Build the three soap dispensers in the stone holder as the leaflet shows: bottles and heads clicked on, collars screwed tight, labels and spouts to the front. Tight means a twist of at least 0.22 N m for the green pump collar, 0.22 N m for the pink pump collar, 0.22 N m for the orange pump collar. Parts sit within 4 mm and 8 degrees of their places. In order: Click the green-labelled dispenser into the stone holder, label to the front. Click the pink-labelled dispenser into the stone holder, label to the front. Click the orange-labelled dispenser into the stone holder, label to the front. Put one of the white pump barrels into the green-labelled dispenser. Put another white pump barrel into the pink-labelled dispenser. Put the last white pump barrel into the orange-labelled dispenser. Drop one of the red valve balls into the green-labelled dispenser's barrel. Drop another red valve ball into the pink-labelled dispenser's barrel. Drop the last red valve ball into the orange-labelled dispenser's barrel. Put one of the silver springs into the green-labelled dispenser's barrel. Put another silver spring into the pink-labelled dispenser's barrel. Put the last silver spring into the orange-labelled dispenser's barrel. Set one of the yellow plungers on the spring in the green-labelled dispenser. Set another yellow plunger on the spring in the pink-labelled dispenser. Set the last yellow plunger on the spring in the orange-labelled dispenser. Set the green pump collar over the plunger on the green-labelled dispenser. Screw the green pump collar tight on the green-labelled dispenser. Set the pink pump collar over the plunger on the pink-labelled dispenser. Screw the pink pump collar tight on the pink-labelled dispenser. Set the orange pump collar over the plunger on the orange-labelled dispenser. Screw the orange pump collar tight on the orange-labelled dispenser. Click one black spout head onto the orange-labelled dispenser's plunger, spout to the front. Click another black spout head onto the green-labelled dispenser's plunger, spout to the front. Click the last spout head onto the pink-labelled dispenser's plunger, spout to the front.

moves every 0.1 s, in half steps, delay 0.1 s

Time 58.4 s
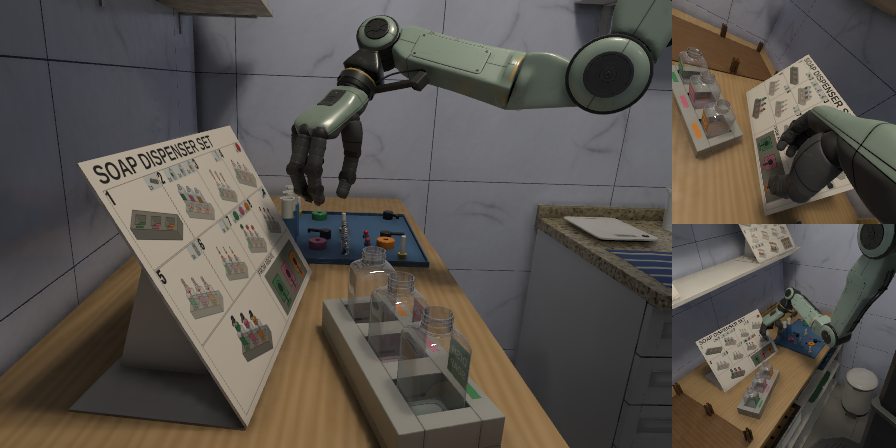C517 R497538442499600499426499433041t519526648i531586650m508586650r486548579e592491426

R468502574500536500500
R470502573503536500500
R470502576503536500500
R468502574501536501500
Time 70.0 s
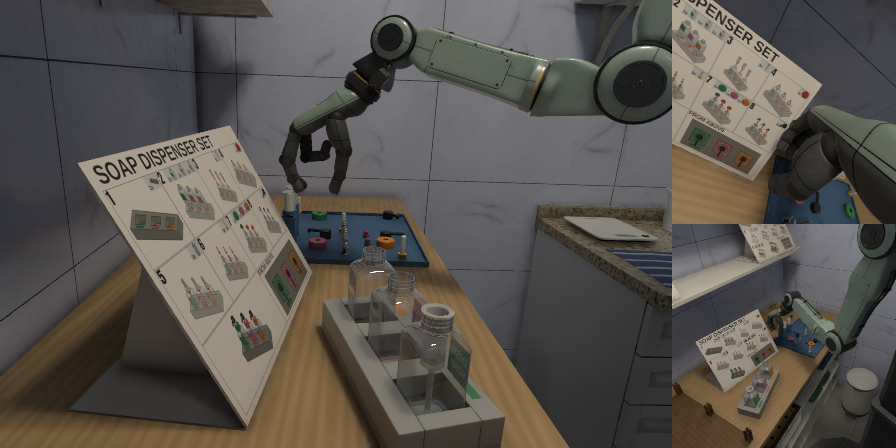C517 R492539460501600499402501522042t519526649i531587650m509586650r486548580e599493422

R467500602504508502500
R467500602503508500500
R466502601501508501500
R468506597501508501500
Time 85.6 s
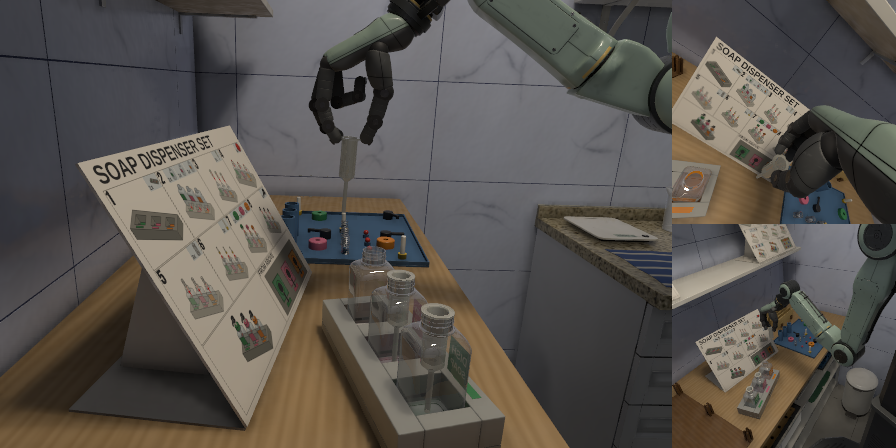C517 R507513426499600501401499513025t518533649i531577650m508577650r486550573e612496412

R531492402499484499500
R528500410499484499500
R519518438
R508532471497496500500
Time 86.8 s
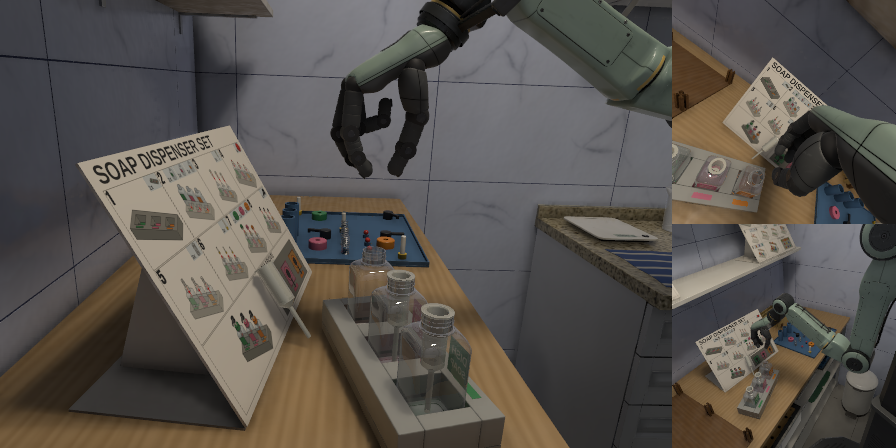C517 R514522401503600499400503500018t519538648i531575650m508574649r486550573e621497409

R500556500499500499500t500499500i500501500m500501500r500499505
R501542499i500501500
R501544501
R501552501
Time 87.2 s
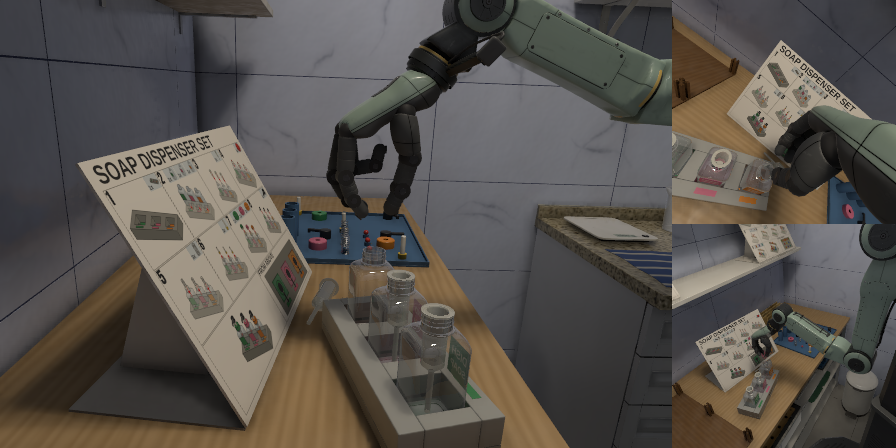C517 R514534401506600498400506499019t519537648i531576650m508575649r486548579e624497409

R500554500
R500546500
R500524500
R500506500
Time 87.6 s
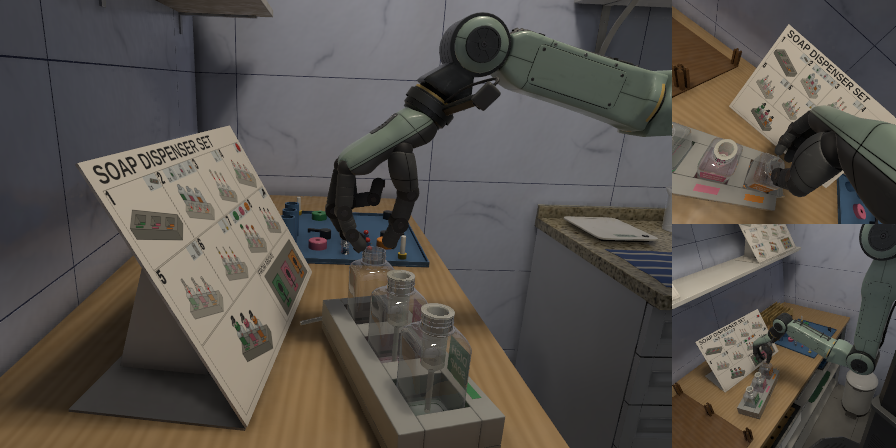C517 R514545401506600498400506499020t519536648i531576650m508575649r486548580e626497409

Rt500502500i500499500
Rt501503500m500499500r500501497
R501498501500498500500r500500496
R503482506500494500500
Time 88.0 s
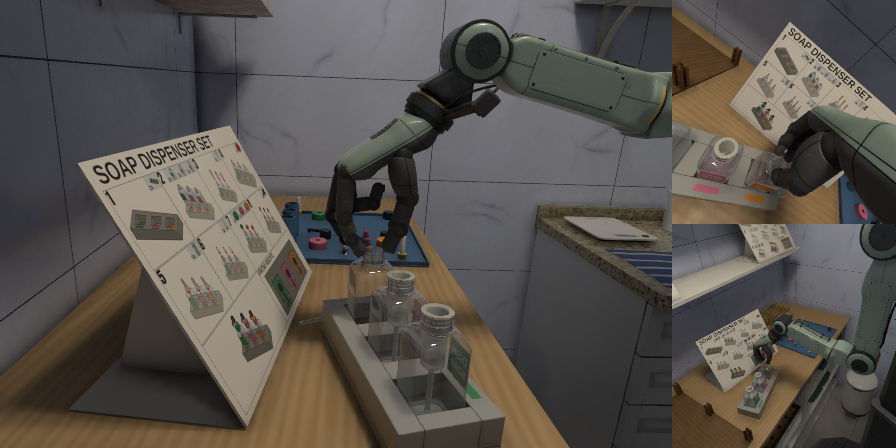C517 R514546401505600498400505499019t519537648i531575650m508575649r486548579e626497409

R504466513500488503500t500503500i500499500m500498500r500500497
R509472536500478506500t500498500i500501500m500501500r500500504
R515490560501468504500i500501500
R518502568501466504500
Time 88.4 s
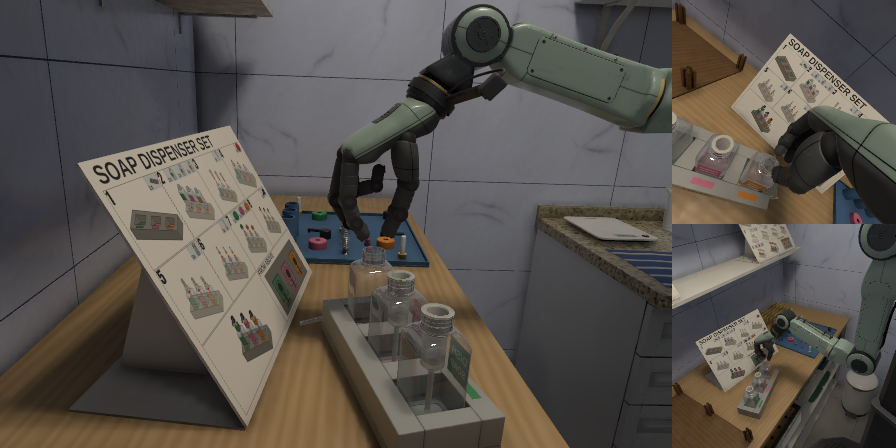C517 R515541405504600498401503490016t520539648i531575650m508574649r486548576e627497409

R517504567500468506500
R514504553501474504500
R509504536503482503500
R505504517503490500500
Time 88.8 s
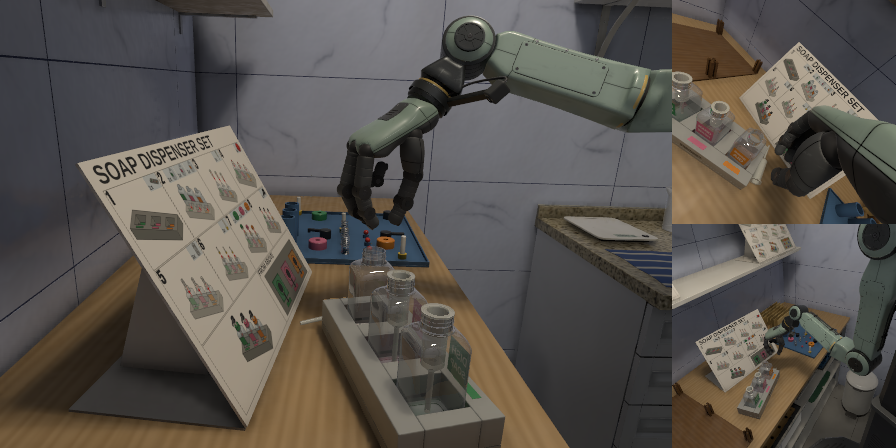C517 R518541419500600499406500467020t520536648i531576650m508576649r486548580e626497409

hold
hold
R500498500500500500500
hold
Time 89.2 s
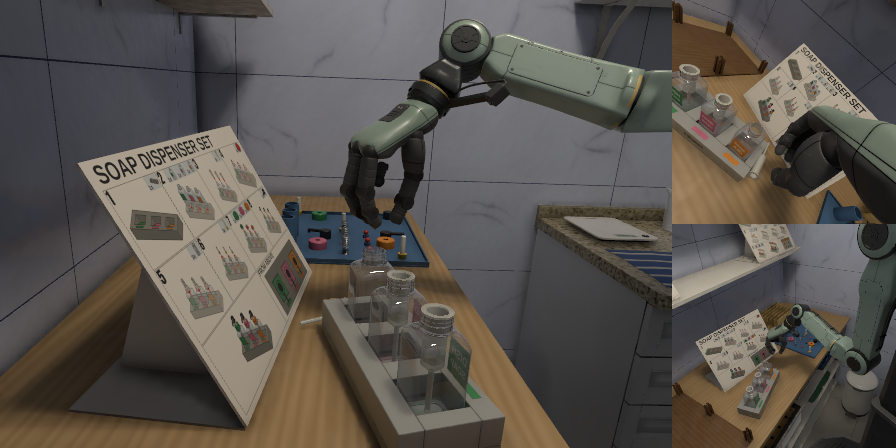C517 R519542421500600500407500462020t520536648i531576650m508576649r486548580e625497409

R500500500
Rt499495502i499507502m500496498
Rt499480503i498519503m499483483
Rt500464502i494535502m499476462
Rt501460498i492532499m500484454
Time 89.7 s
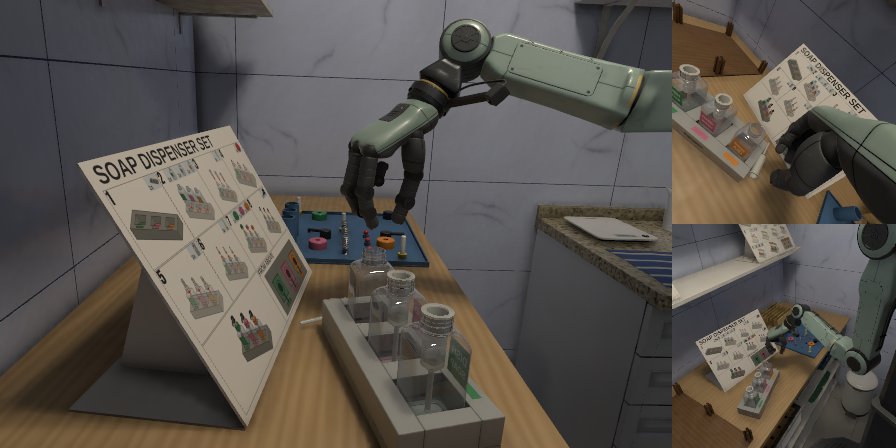C517 R519542421500600500407500462028t519529650i530584652m508569644r486548580e625497409

Rt501472496i494527496m501495462
Rt500485497i494515496
Rm501500491
hold
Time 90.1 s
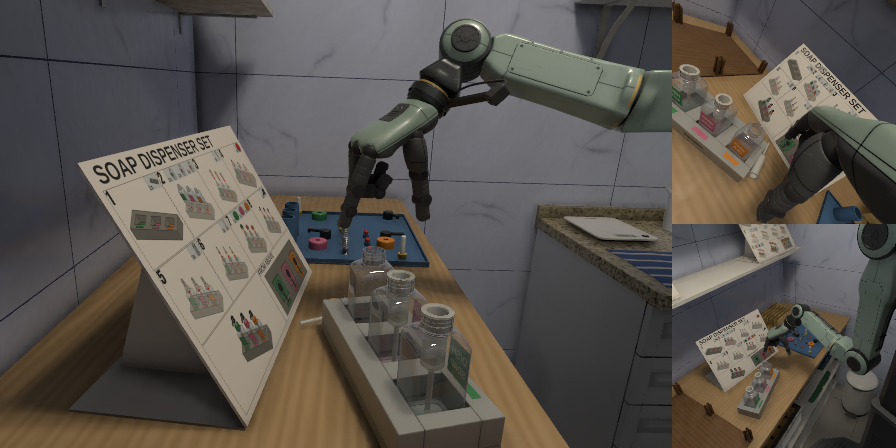C517 R519542421500600500407500462079t520490648i522622650m508553593r486548580e625497409

Rt500502501i499500500m500500498
R500506500t500508501i500496501
R500516500t500511501i500493501
R500522500t500511501i500491501
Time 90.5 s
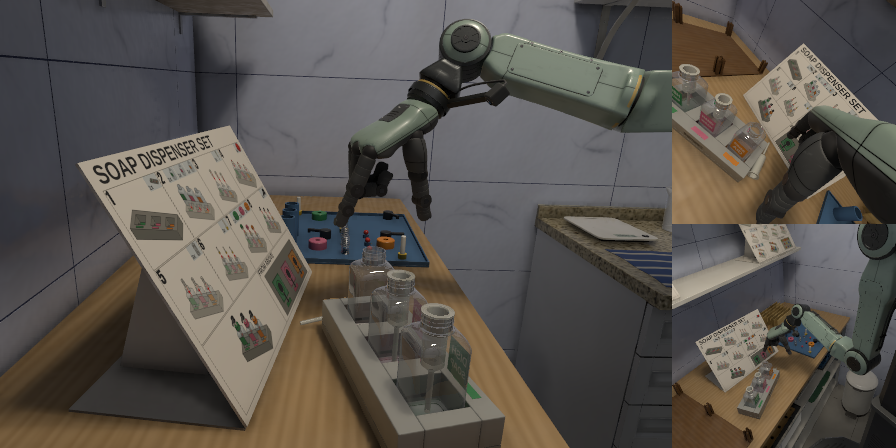C517 R519542421500600500407500462079t519490648i519623649m508553590r486548580e625497409

R500522500t500507500i500491500
R500520500t500505500i500490500
R503522500t500502498i500490500
R501522501t500502498i500490500
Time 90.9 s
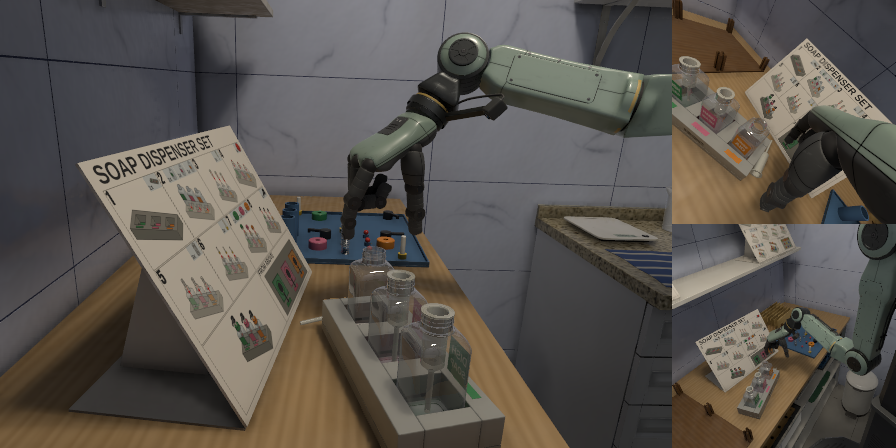C517 R519547421500600500407500462060t520503650i519610650m508553589r486548580e626497409

R500520500t500505499i500490500
R500520500t500508500i500489500
R501520499t500510500i500489500
R501522499t500511500i500495500
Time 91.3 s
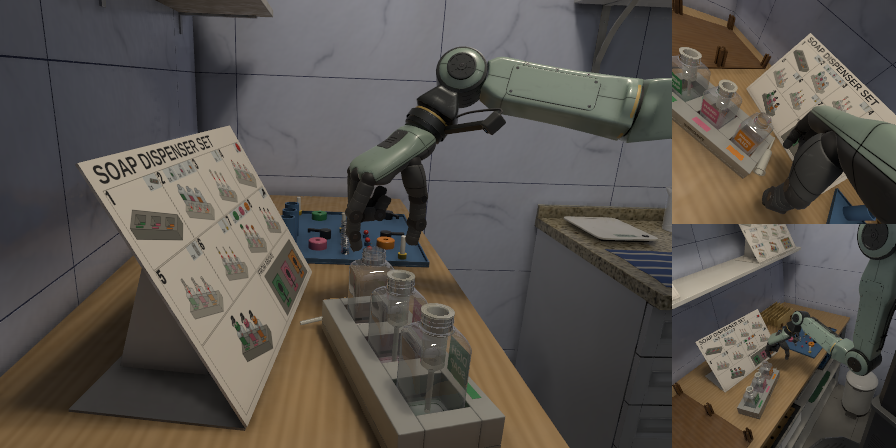C517 R519551421500600500407500462048t520508648i519597650m508553589r486548580e626497408

R500522500t500511500i500496500
R501520501t500500501
R501520501t500501500i500494500m500500498r500500498
R500520500i500499500m500500501r501500500
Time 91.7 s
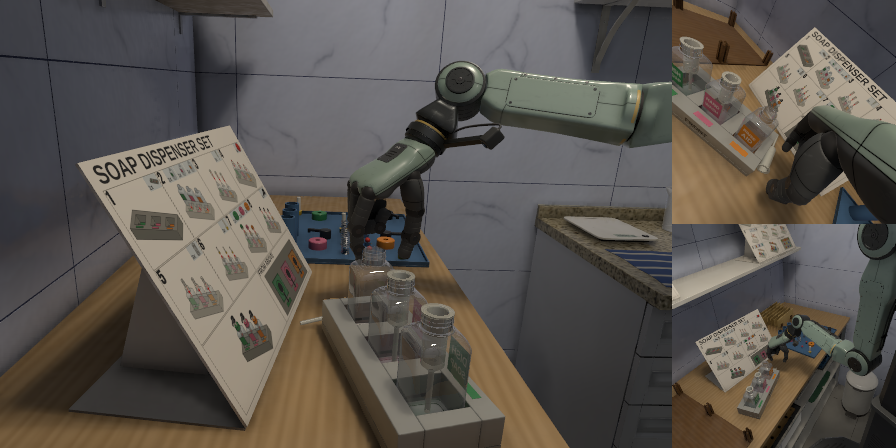C517 R519556421500600500407500462033t520519649i520590650m508552589r486548580e626497408

R500522500t500505500m500500501r500500501
R500520500t500505500i500501500r500500501
R501522499t500503500i500496500m500500499r500500499
R500520500t500503499i500495499m500500497r500500497
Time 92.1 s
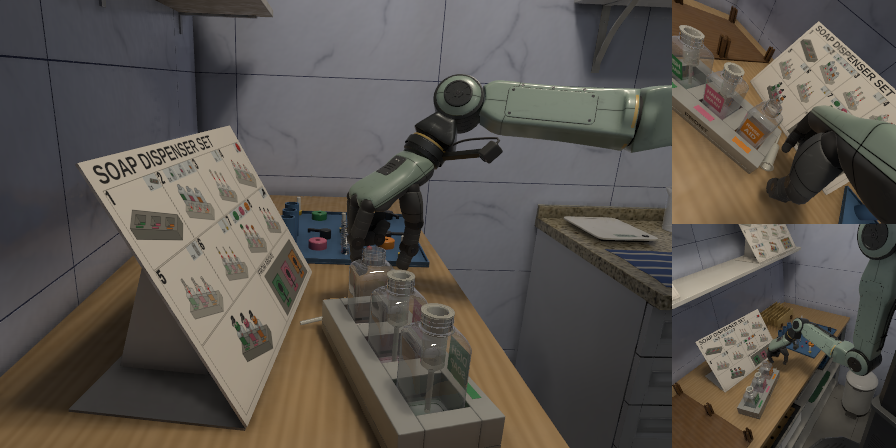C517 R519561421500600500407500462030t520521649i520589650m508552590r487548580e626497408

R500520500t500501500i500499500m500500501r499500500
R501522501t500501500i500503500m500500502r500500501
R500522500
R500522500
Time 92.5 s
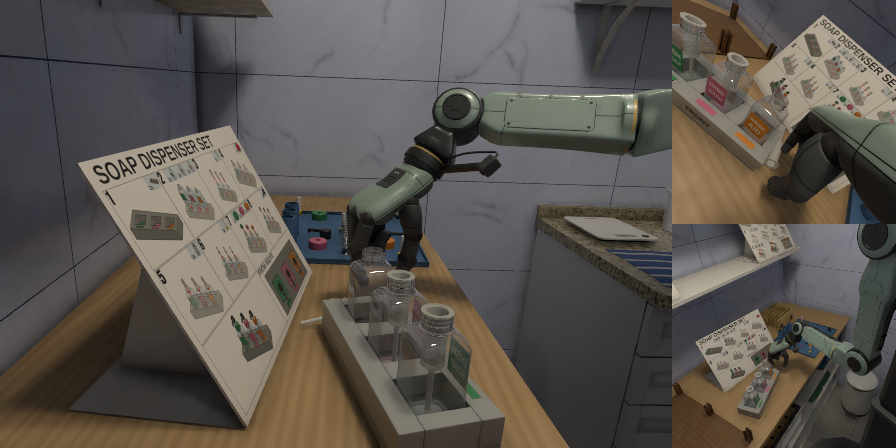C517 R520566421500600500407500462027t520523649i520587650m508552589r486548579e626497409

R501524501
R510518505
R518508508
R527502511
